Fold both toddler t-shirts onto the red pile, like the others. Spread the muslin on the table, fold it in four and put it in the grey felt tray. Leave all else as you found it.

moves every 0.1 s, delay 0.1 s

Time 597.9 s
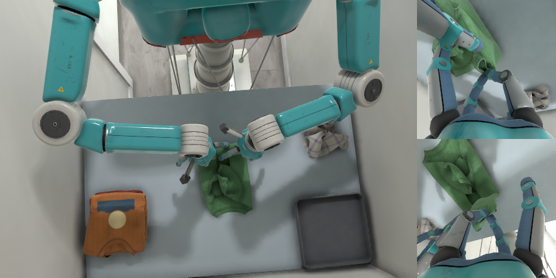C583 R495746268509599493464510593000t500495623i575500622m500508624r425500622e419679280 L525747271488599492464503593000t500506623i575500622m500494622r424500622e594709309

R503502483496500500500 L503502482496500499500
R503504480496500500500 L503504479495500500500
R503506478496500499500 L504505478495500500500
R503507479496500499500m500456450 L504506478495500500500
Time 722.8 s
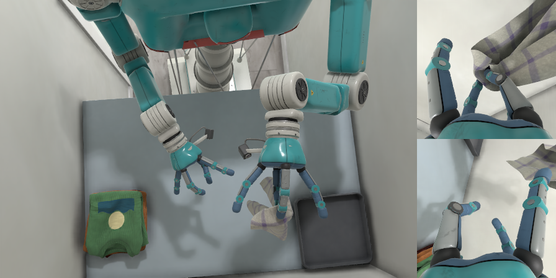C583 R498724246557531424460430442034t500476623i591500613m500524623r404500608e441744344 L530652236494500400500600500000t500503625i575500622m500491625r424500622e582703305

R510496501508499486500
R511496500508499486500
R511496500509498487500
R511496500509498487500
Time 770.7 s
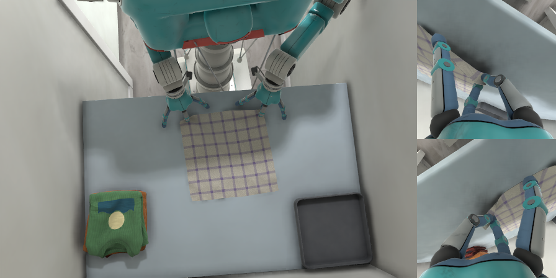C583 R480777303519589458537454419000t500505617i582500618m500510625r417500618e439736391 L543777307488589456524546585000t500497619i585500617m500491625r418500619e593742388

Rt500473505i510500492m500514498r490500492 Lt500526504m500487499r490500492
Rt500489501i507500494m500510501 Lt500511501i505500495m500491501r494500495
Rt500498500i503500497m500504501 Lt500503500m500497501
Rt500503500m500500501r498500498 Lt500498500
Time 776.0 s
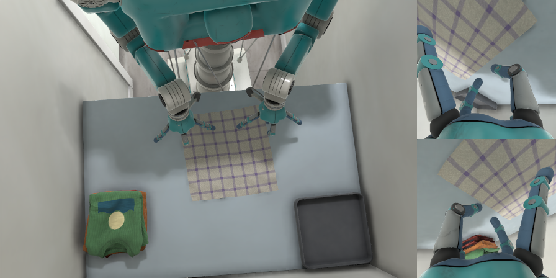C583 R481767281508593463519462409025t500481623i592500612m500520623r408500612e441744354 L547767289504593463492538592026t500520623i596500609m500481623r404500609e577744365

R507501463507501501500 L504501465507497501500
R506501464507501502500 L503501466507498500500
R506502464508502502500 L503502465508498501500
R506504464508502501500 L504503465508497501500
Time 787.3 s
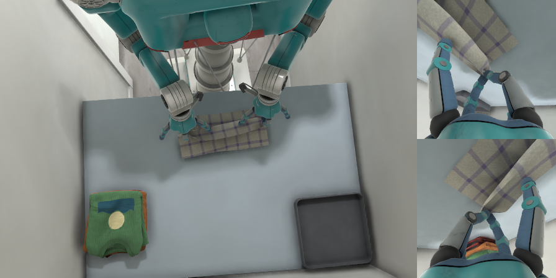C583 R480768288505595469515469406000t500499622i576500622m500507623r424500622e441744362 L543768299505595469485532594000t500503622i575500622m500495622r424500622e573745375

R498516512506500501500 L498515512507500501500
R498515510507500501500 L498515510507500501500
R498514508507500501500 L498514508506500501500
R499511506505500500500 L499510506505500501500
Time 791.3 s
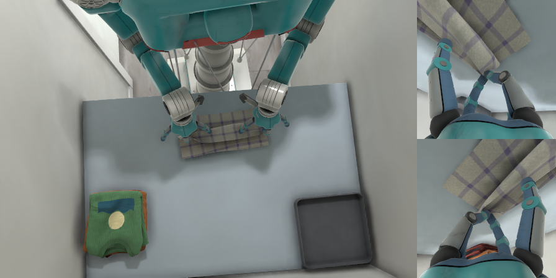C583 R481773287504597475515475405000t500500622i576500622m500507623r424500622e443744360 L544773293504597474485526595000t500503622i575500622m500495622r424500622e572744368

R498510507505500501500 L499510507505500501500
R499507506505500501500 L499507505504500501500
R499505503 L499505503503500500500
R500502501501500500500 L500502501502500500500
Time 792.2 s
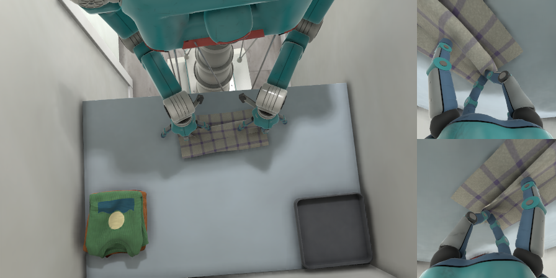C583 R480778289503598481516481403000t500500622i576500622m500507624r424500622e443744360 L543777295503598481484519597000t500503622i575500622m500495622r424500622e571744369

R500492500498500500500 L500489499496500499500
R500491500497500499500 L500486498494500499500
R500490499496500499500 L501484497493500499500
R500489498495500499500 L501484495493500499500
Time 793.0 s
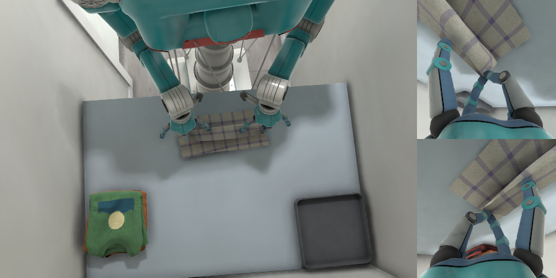C583 R480770288504596472515472405000t500500622i576500622m500507624r424500622e442744361 L544766291506594466485534593000t500503622i575500622m500495622r424500622e572744367

R501493495497500499500 L502490486495500499500
R501496495498500499500 L503493485496500500500e505499489
R501497494 L504497482
R501498494499500500500 L504500480
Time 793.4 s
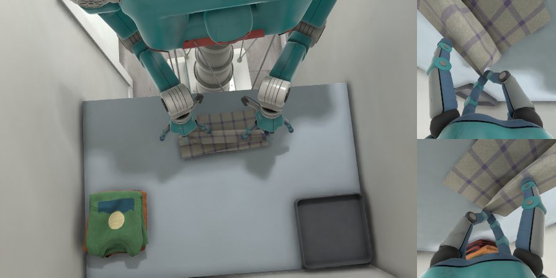C583 R481768285505595469515468406000t500500622i576500622m500507623r424500622e443744359 L545762284506592460485540590000t500503622i575500622m500495622r424500622e574743362

R500500496 L503501486
R500501499501500501500 L502502493501499500500
R499504502503500501500 L500507501503499500500
R498507504503500501500 L499512507505500500500
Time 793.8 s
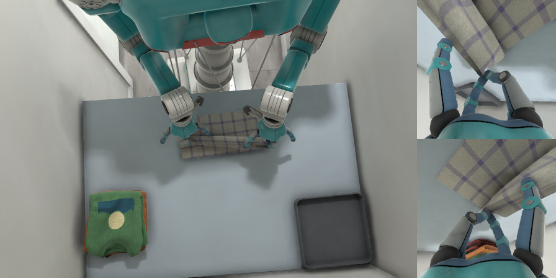C583 R481768284505595469515469406000t500500622i576500622m500507623r424500622e443744358 L546763279506592461485539591000t500503622i575500622m500495622r424500622e573743359

R498509506503500501500 L498515511506500501500
R498510507504500501500 L498516512506500501500
R499510506504500500500 L499516511506500501500
R499508505504501500500 L499514510507500501500
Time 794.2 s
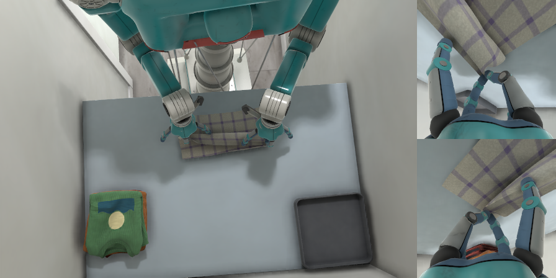C583 R480773286504597475516475405000t500500622i575500622m500507624r424500622e443744359 L546771283505595470485531594000t500503622i575500622m500495622r424500622e572743361

R499507504504500501500 L498512509507500501500
R499506504504500501500 L498510508506500501500
R500504503 L499508506505500501500
R500503502502500500500 L500505504503500501500
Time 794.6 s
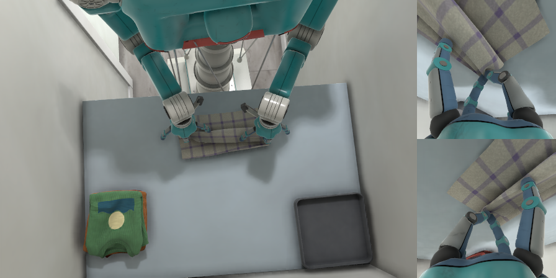C583 R480777288503598480516480403000t500500622i575500622m500507624r424500622e443744359 L545776287504598479484521596000t500503622i575500622m500495622r424500622e571743362

L500502502
hold
hold
hold
L500499502
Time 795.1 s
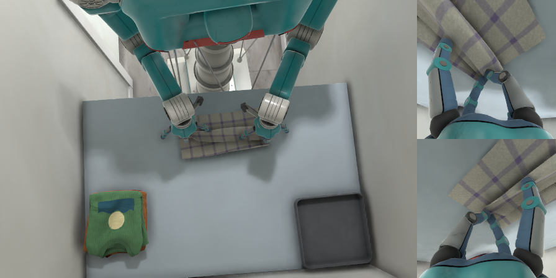C583 R480777288503598482516482403000t500500622i575500622m500507624r424500622e444744359 L545777288503598481484519597000t500503622i575500622m500495622r424500622e571743362

L500499504
R500499501 L499499506501500500500
L499499507
L498499508
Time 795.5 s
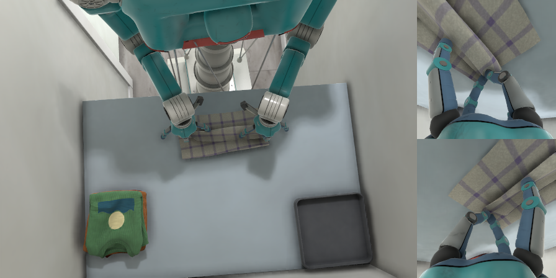C583 R480777288503598482516482403000t500500622i575500622m500507624r424500622e444744359 L544778290503598482484519597000t500503622i575500622m500495622r424500622e571744364

R500499501 L498500510
R500500501499500500500 L498500511
R500500501 L499500510
R500499501 L499499509
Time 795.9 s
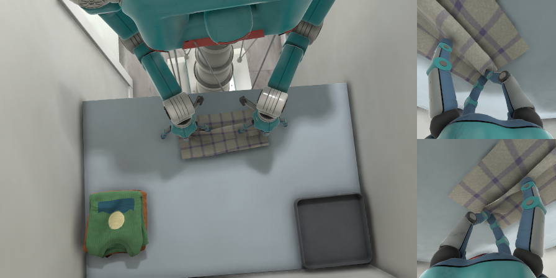C583 R480778289503598481516481403000t500500622i575500622m500507624r424500622e443744360 L544778294503598481484519597000t500503622i575500622m500495622r424500622e571744368

R500499501 L499499508
L499499506
L499499504
hold
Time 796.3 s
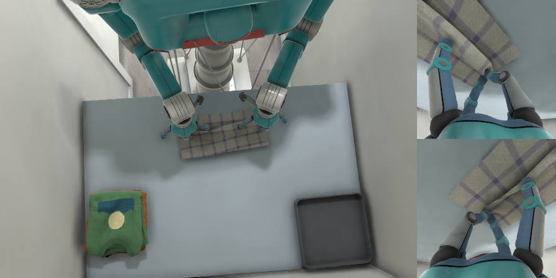C583 R480778289503598481516481403000t500500622i575500622m500507624r424500622e443744360 L543778297503598482484519597000t500503622i575500622m500495622r424500622e571744370

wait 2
Rt500526475i502500499m500460458r499500499 Lt500474476i502500499m500537461r498500499
Rt500509490i510500495m500477480r491500495 Lt500490490i510500495m500520483r491500495
Rt500486500i512500494m500504496r488500493 Lt500511499i512500494m500493498r486500492
Rt500479502i514500491m500516500r485500491 Lt500519501i515500491m500482501r484500490
Rt500476502i510500493m500518500r487500491 Lt500519502i510500493m500479502r486500490
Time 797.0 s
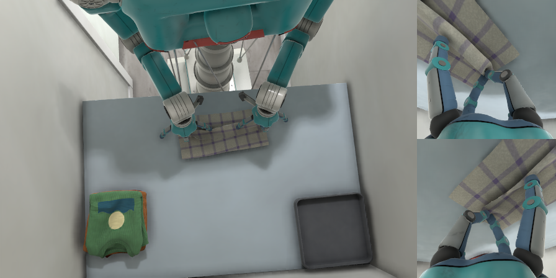C583 R480778289503598481516481403000t500497620i583500619m500507622r418500619e443744360 L543778297503598482484519597000t500506621i583500619m500495621r418500618e571744370

Rt500484501m500515502r490500492 Lt500513502m500484503r492500494
Rt500495500i505500496m500506501 Lt500504501i504500497m500493502r495500496
hold
Rt500502501i503500497 Li503500497m500501500
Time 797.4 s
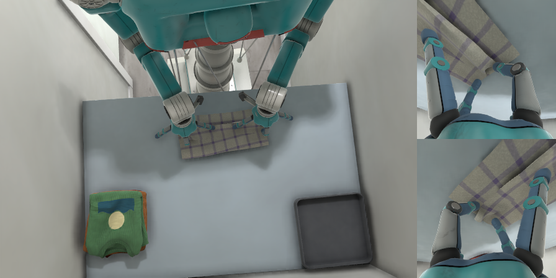C583 R480778289503598481516481403034t500475623i592500612m500523623r405500609e443744360 L543778297503598482484519597034t500524623i592500612m500476623r404500609e571744370

Ri503500497 Lt500499500i504500497
Rt500501500i503500497
Ri502500498
hold
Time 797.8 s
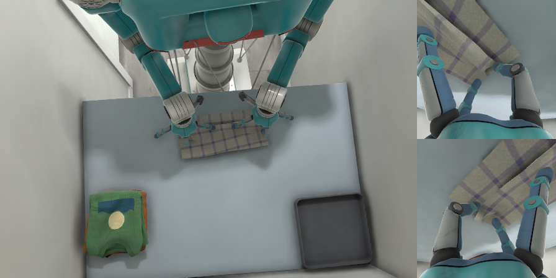C583 R480778289503598481516481403032t500477623i592500613m500523623r404500608e443744360 L543778297503598482484519597032t500523623i596500609m500477623r403500608e571744370

L500499501
R500499502i502500498 L500500502
R499499503 L499500503
R499500505501500500500 L498500506501501500500
R498500508502500500500e496500503 L498500509
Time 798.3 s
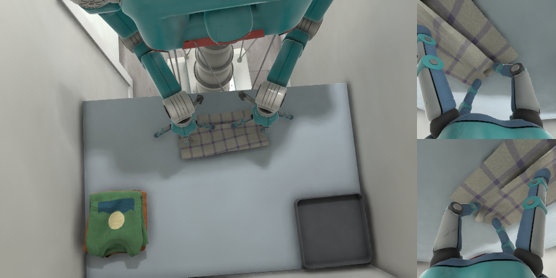C583 R480778290503598481516481403032t500477623i590500614m500523623r404500608e443744361 L543778298503598482485518597032t500523623i596500609m500477623r403500608e571744371

R498500511i504500497 L498500511501500500500
R498499512 L498499513
R498499513 L497499515
R498499514499500500500i503500497 L497499515499500500500
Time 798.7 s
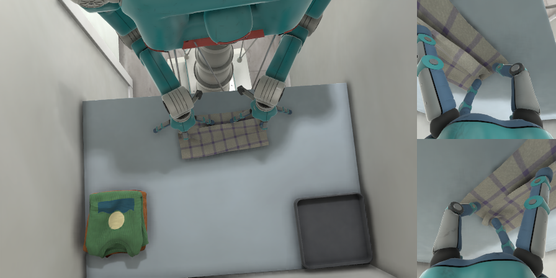C583 R479778295503598483516482403032t500477623i593500612m500523623r404500608e441744365 L542779304503599483485517597032t500523623i596500609m500477623r403500608e571745375

R498499514i503500497 L498499514
R497499515i503500497 L498499514499500500500
R497499515i502500498 L498499514
R498499515499500500500 L497499514499500500500
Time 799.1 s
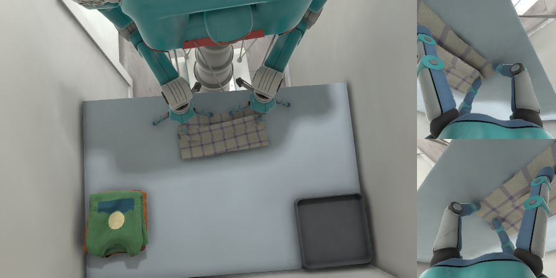C583 R478778300503598482516482403032t500477623i593500612m500523623r404500608e439743369 L541779309503598482485519597032t500523623i596500609m500477623r403500608e572745380

R498499515498500500500 L497498515
R497498516i504500496 L498498516499500500500
R497498515498500499500 L498498515498500499500
R498498513 L498499512498500499500
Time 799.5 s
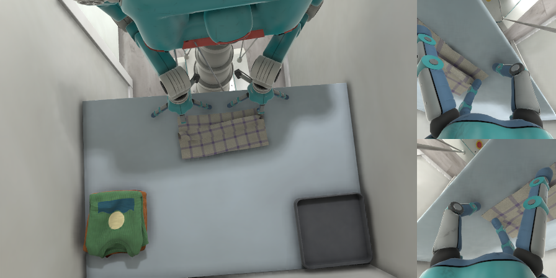C583 R477778307504598479515479404032t500477623i592500612m500523623r404500608e436741378 L540778316504598480485521597032t500523623i596500609m500477623r403500608e573744388

R499496510497500500500 L498496509497500500500
R499493506496500500500 L499493506496500500500
R499490504495500499500 L499490504495500499500
R500487502496500499500 L500487502495500499500
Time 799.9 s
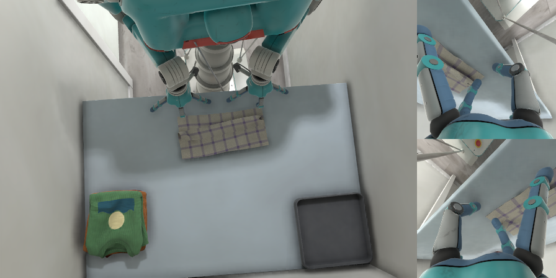C583 R476775310504596474515473405032t500477623i592500612m500523623r404500608e433739383 L539776319504596474485526595032t500523623i596500609m500477623r403500608e574743392

R500487501496500499500 L500487501496500500500
R500490501 L500490500498500500500
R500493500498500500500 L500493500499500499500
hold
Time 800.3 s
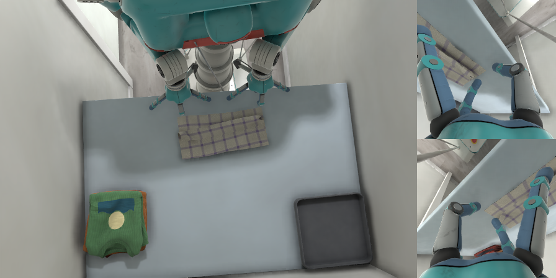C583 R476771311505595470515469406032t500477623i592500612m500523623r404500608e433739384 L539772319505595470485530594032t500523623i596500609m500477623r403500608e574743393

hold
hold
R502499497500501500500t500505500m500495500 L498498497499501500500t500495500m500505500
R505498492 L496497493499502500500
R509497486500503500500 L494496488499503500500t500495500e500502486
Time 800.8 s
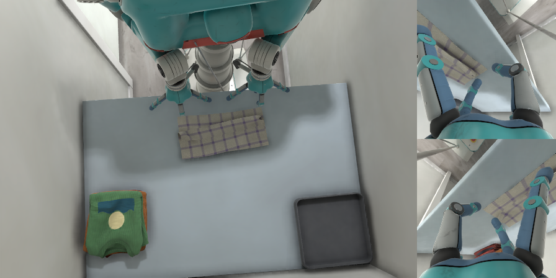C583 R477771309505595469514469406026t500481623i592500612m500520623r404500608e434739383 L539771318505595469487531594026t500519623i596500609m500480623r403500608e573743392

R512496481499504500500t500505500m500495500 L493496484499504500500t500495500m500505500
R515495477499505500500t500503499m500495498r500500501 L492495481499505500500t500496498i499500500m500506497r501500501
R515495475499505500500t500513493i502500498m500481490r503500503 L491494480499505501500t500487494i496500503m500518491r503500502
R515495476499505500500t500503499i504500497m500495498r501500501 L491494480498505501500t500497499i501500500m500504499r501500500
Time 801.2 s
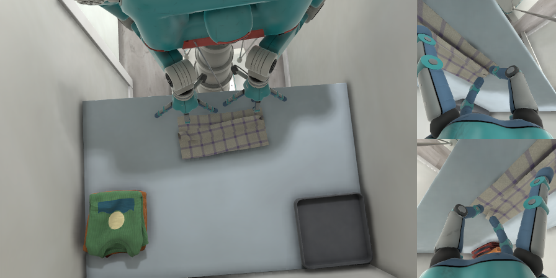C583 R483770300503595468508468406012t500487621i592500612m500513621r403500608e443741374 L535770310502594467493533594012t500513621i595500610m500488621r404500609e572744383

R513495479499504500500t500510495i502500498m500486493r503500502 L491495482498505500500t500492496i499500501m500511495r502500502
R510496485499503500500t500496502i504500496m500504503r499500499e508503482 L494496487t500506503i502500498m500492504r498500498
R507497490499503500500t500505498i501500499m500493497r500500499e501503485 L496496491499502500500m500493504
R503498495t500493504i503500497m500510505r498500498
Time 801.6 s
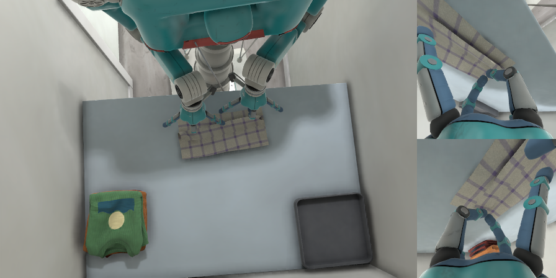C583 R488768292501594466502466406002t500491620i592500612m500506619r408500612e448743366 L532768303501594465498535594009t500512622i595500609m500489621r405500610e571745377

Rm500509505r497500497 L499498499500501500500r497500498
Rr497500497 Lt500501501i500500501r497500497
hold
Li500500501r499500499e504500498
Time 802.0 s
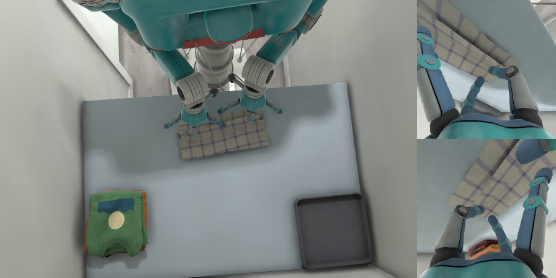C583 R488768292501594466502466406015t500486623i591500613m500514623r409500613e448743366 L532768303500594466498534594016t500515623i597500608m500486623r404500609e570744377

Le517500488
Le530499476
L501500500i501500499e535497470
Le534493468
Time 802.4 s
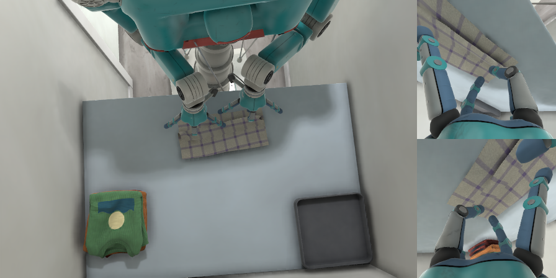C583 R488768292501594466502466406016t500486623i591500613m500515623r409500613e448743366 L532768303500594465498535594016t500515623i595500610m500486623r404500608e581744368

Le531490466
Le529488465
L501499500e526485465
Le519487472
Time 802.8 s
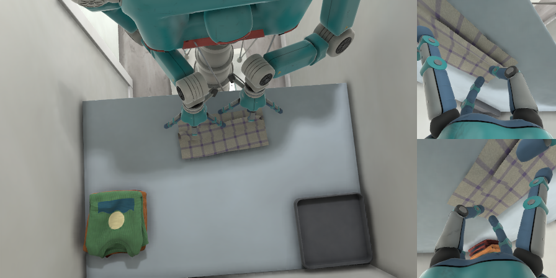C583 R488768292501594466502466406016t500486623i591500613m500515623r409500613e448743366 L532768303500594465498535594016t500515623i595500610m500486623r404500608e594739353

hold
hold
hold
L500499500
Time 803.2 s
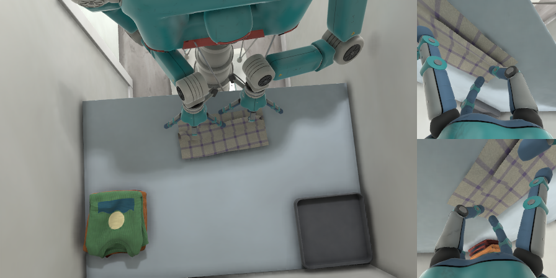C583 R488768292501594466502466406016t500486623i591500613m500515623r409500613e448743366 L532768303500594466498534594016t500515623i595500610m500486623r404500608e596737350

hold
Re486503489
Re470506474
Re463505463
Re464502459
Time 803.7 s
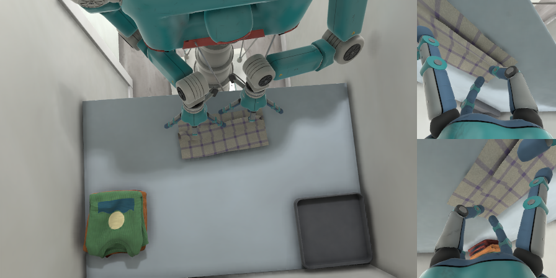C583 R488768292501594466502466406016t500486623i591500613m500515623r409500613e438744356 L532768303500594466498534594016t500515623i595500610m500486623r404500608e596737350

R500499500e466498458
Re469494457
Re472491456
R499499500e476487455
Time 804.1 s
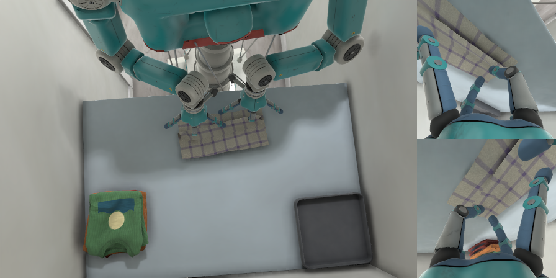C583 R488768292501594466502466406016t500486623i591500613m500515623r409500613e427743342 L532768303500594466498534594016t500515623i595500610m500486623r404500608e596737350

Re479484455
Re483481455
Re486478456
Re490476459
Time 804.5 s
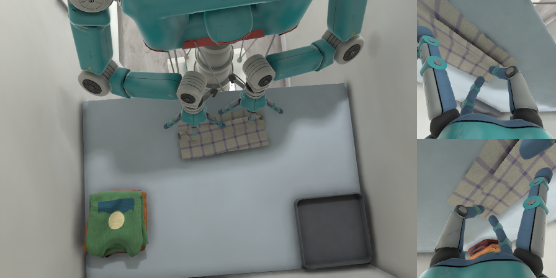C583 R488768292501594466503466406016t500486623i591500613m500515623r409500613e417734318 L532768303500594466498534594016t500515623i595500610m500486623r404500608e596737350

R500499500e495483474
R500499500e498494491
hold
hold
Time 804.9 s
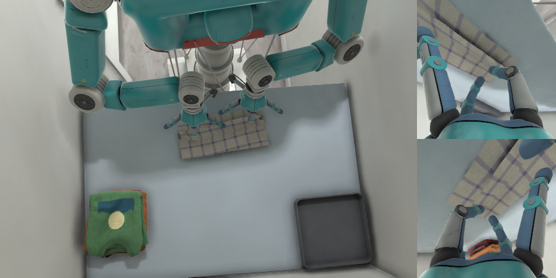C583 R488768292501594466503466406016t500486623i591500613m500515623r409500613e416730311 L532768303500594466498534594016t500515623i595500610m500486623r404500608e596737350

hold
R500499498501500500500 L500499498501499500500
R501499495502500500500 L500500495503499500500
R501500492504500500500 L500501492505500500500
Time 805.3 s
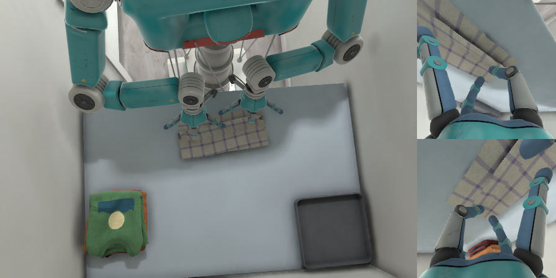C583 R488768291501595468503468405016t500486623i591500613m500515623r409500613e416730311 L532768302500595468498532595016t500515623i595500610m500486623r404500608e595737349

R501501489506500500500 L500501489506500500500
R501503488508500500500 L500503488507499500500
R502504488509500500500 L500504488508499500500
R501504489508500500500 L500505488509499500500
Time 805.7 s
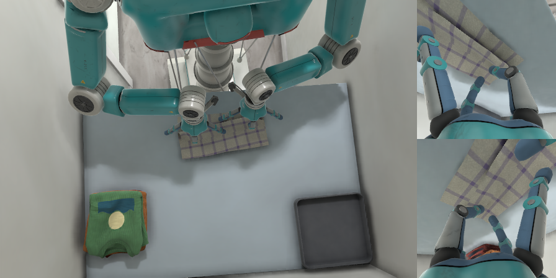C583 R489770286500598479503479402016t500486623i591500613m500515623r409500613e417728308 L532770297500597478497522597016t500515623i595500610m500486623r404500608e592736345

R501505490508499500500 L501505489509499500500
R501506491509499500500 L501506491508500500500
R501506492508500500500 L501507492508500500500
R501507494507500500500 L500507494508499500500
